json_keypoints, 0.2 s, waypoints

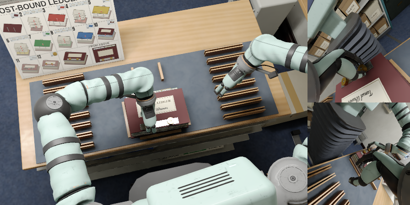R 378 -245 159, 0 0 -100, -35 94 0, 40, tips 12 13 104, 20 65 105, 5 65 105. L 329 41 96, 0 0 -100, 99 14 0, 16, tips 12 -26 104, 21 -54 105, 5 -54 105. Base. Camera 57 90 1132, 32 -8 -95, -21 -98 1
{"right": {"points": [378.9, -245.7, 279.3, 388.9, -273.4, 159.2, 367.8, -217.4, 159.4], "thumb": [12.4, 12.9, 104.0], "index": [20.2, 65.5, 105.3], "middle": [5.5, 65.2, 104.9]}, "left": {"points": [329.3, 41.8, 216.4, 346.6, 43.9, 96.4, 311.2, 39.0, 96.5], "thumb": [11.8, -25.6, 104.0], "index": [21.0, -53.9, 105.1], "middle": [5.4, -54.0, 105.1]}, "base": [0.0, 0.0, 0.000]}

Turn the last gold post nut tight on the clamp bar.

{"right": {"points": [378.3, -245.0, 279.6, 388.6, -272.5, 159.5, 367.4, -216.6, 159.8], "thumb": [12.6, 12.0, 103.9], "index": [20.6, 66.0, 105.4], "middle": [4.9, 65.4, 105.0]}, "left": {"points": [327.8, 43.0, 216.9, 337.9, 39.2, 96.9, 318.1, 45.9, 96.9], "thumb": [15.6, -52.2, 91.7], "index": [17.8, -39.9, 100.0], "middle": [4.8, -41.2, 99.6]}, "base": [-0.1, 0.7, -0.001]}
